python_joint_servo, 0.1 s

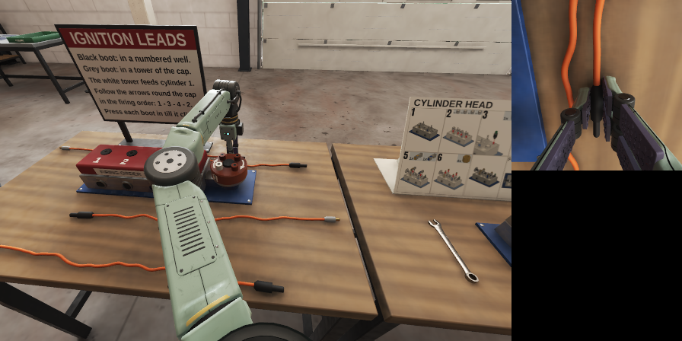R joints -39 97 88 49 -94 -96 79, 883 173 19, 0 0 -100, 100 1 0, 12. Torso joints 564. Base. Camera 240 9 503, 76 8 -65, 11 -99 0
arm.servo_j([-0.686, 1.687, 1.535, 0.852, -1.634, -1.678, 1.386])
arm.gripper.move(0.012)
torso.move(0.564)
base.move(0.000, 0.000, 0.000)

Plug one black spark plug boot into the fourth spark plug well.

arm.servo_j([-0.707, 1.706, 1.513, 0.900, -1.633, -1.679, 1.348])
arm.gripper.move(0.000)
